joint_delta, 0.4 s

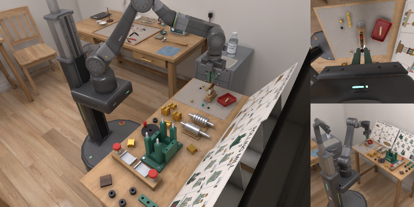R joints -21 49 59 0 72 -61, 664 159 129, 0 0 -100, 99 -15 0, 11. Torso joints 413. Base. Camera 900 -751 753, -42 64 -64, 87 49 -7

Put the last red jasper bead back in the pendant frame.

R500506505500490500489 B500500500
